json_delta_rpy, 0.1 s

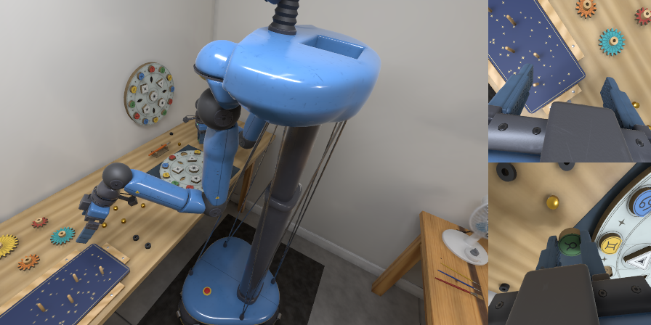R 472 -287 66, 0 -1 -100, -78 63 0, 29. L 356 487 187, 36 38 -85, 72 -70 0, 94. Base. Camera -219 734 880, 29 -74 -61, -87 -46 15

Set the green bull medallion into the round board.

{"right": {"position": {"x": 6.8, "y": 25.6, "z": -1.2}, "rotation": {"roll": 0.4, "pitch": -0.1, "yaw": 1.4}, "grip": 0.17}}
